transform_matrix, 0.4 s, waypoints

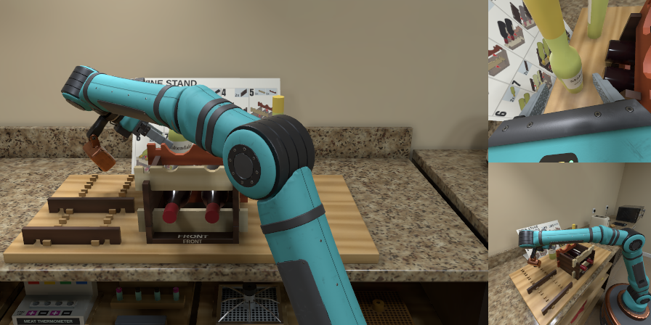R 765 321 1052, 19 -74 -64, -97 -25 0, 85. Camera -464 342 1450, 92 -17 -36, -19 -98 0
matrix: 0.158 -0.969 0.188 0.765 -0.623 -0.245 -0.743 0.321 0.766 0.000 -0.643 1.052; gripper: 0.085

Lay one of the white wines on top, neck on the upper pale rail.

matrix: 0.165 -0.967 0.192 0.778 -0.623 -0.253 -0.740 0.270 0.765 0.002 -0.644 1.008
